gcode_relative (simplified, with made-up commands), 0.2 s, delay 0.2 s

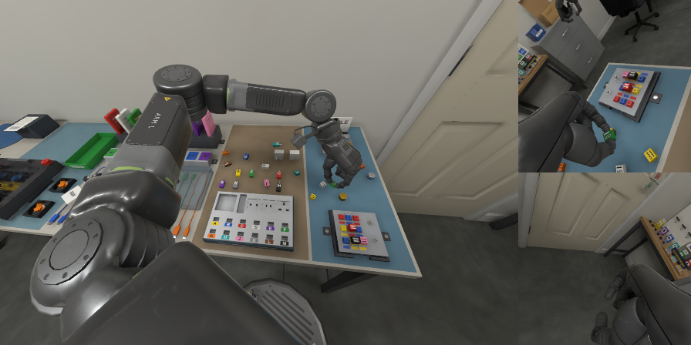R 360 -457 123, 0 0 -100, 98 -20 0, 10, tips 18 29 107, 18 65 108, 7 43 74, -10 40 66, -21 39 59. L 455 74 85, 0 0 -100, 7 100 0, 3, tips 15 -34 124, 15 -61 125, 7 -44 66, -10 -42 59, -22 -40 54. Base. Head 37 46. Camera 111 48 501, 47 42 -77, 60 -80 -7

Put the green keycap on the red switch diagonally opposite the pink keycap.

T1 G91 G1 X0.3 Y-0.1 Z-0.2 A0.0 B0.0 C0.0 S10.7
T2 G91 G1 X-15.8 Y-17.3 Z-4.2 A-0.1 B-0.1 C-16.4 S0.0
